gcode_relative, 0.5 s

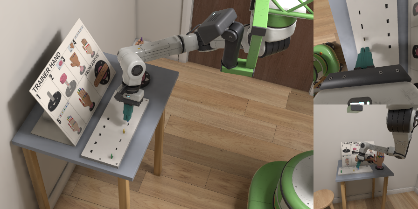R 788 84 68, 4 31 -95, 99 -13 0, 1. Base. Camera 461 1322 1641, 11 -64 -76, -98 -20 3

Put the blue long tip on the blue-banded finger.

G91 G1 X3.5 Y-71.9 Z89.0 A0.0 B0.0 C0.0 S0.3
